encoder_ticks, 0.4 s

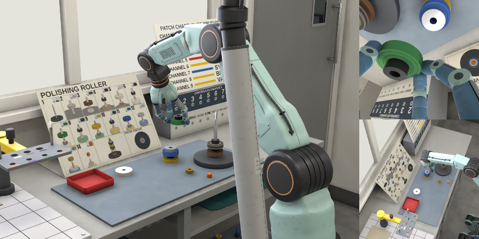R joints 4 28 72 -26 62 -13, 597 -136 963, 14 -40 -91, 94 35 -1, 36, tips 0 -59 151, 8 5 148, -8 6 147. Torso joints 163. Base. Camera -673 877 1457, 74 -61 -29, -64 -77 0
2089,2364,2864,1757,2750,1898,36,0,-59,151,8,5,148,-8,6,147,163,0,0,2048

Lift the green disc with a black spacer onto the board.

2065,2417,2849,1741,2722,1941,22,0,-46,151,5,-1,145,-4,-2,144,163,0,0,2048
